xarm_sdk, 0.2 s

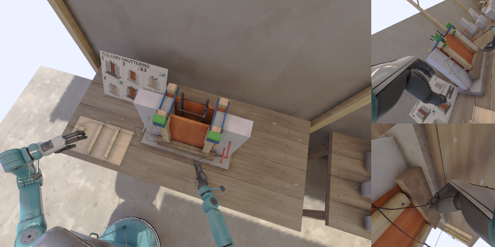R 661 -289 106, 77 59 27, 24 13 -96, 0, tips 14 48 124, 23 44 124, 5 49 127. L 556 236 363, 50 -28 -82, -57 61 -56, 66, tips 15 -6 125, 21 -87 126, 4 -87 126. Base. Camera 460 -259 1203, 35 8 -93, 29 -96 2
right.set_servo_cartesian([660.9, -288.9, 105.7, -74.6, -2.4, -53.2])
right.set_gripper_position(0)
right.move_thumb(13.7, 48.2, 123.7)
right.move_index(22.7, 44.1, 123.5)
right.move_middle(5.1, 49.0, 126.6)
left.set_servo_cartesian([555.7, 235.7, 363.2, -145.9, 8.1, -131.3])
left.set_gripper_position(583)
left.move_thumb(15.4, -6.1, 124.6)
left.move_index(21.2, -87.1, 125.8)
left.move_middle(4.5, -86.9, 125.6)
base.move(0.0, 0.0, 0.0)

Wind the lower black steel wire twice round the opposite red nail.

right.set_servo_cartesian([657.9, -311.0, 78.9, -81.0, -11.7, -52.5])
right.move_thumb(16.9, 67.3, 115.1)
right.move_index(18.8, 33.6, 119.1)
right.move_middle(5.1, 39.6, 121.5)
left.set_servo_cartesian([555.8, 235.9, 363.3, -145.9, 8.1, -131.3])
left.set_gripper_position(586)
left.move_thumb(15.0, -5.4, 124.6)
left.move_index(21.2, -87.4, 125.7)
left.move_middle(4.6, -87.0, 125.6)
